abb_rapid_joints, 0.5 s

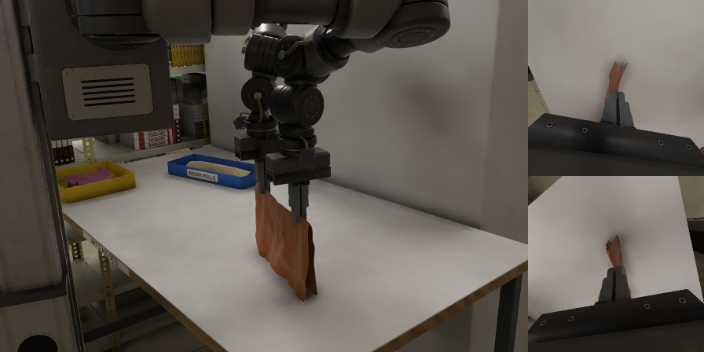R joints 89 9 -114 123 -70 -14 109, 361 -90 159, 0 1 -100, -100 -4 0, 2. L joints 91 8 -117 125 -67 -14 115, 355 96 158, 0 0 -100, 100 3 0, 2. Torso joints 859. Base. Camera 22 -938 514, 29 91 -29, 95 -32 -4
T_ROB_R: MoveAbsJ [89.0,9.2,-113.6,123.2,-70.0,-14.0,109.3], vmax, fine, tool0;
T_ROB_R: g_MoveTo 2.1;
T_ROB_L: MoveAbsJ [90.8,8.3,-116.7,124.9,-67.4,-14.4,115.5], vmax, fine, tool0;
T_ROB_L: g_MoveTo 2.1;
Set_torso [859.4];
Set_base [0.0,0.0,0.0];

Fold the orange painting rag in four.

T_ROB_R: MoveAbsJ [93.0,5.8,-116.0,131.5,-67.9,-14.6,119.6], vmax, fine, tool0;
T_ROB_R: g_MoveTo 0.0;
T_ROB_L: MoveAbsJ [92.4,5.2,-115.5,132.5,-69.4,-14.9,126.1], vmax, fine, tool0;
T_ROB_L: g_MoveTo 0.0;
